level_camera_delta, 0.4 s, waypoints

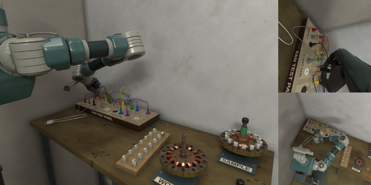R -250 294 991, 51 82 28, -38 -8 92, 2, tips 17 34 107, 18 56 109, 7 45 62, -10 43 56, -22 42 51. Base. Camera 439, -1 28 96, 100 3 0

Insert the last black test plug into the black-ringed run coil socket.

R585503495517495460498t501506497i501494497m500500500r500500500l500500500 B500500500
